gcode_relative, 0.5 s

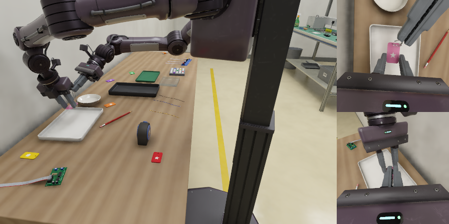R 591 160 125, 15 85 -51, 98 -18 0, 2. L 587 208 73, -5 -38 -92, -96 -25 16, 30. Base. Camera -82 790 456, 34 -82 -46, -92 -39 1

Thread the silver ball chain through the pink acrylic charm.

T1 G91 G1 X-0.5 Y-1.7 Z-28.8 A0.0 B0.0 C0.0 S5.8
T2 G91 G1 X0.3 Y-0.2 Z-5.2 A0.0 B0.0 C0.0 S27.7
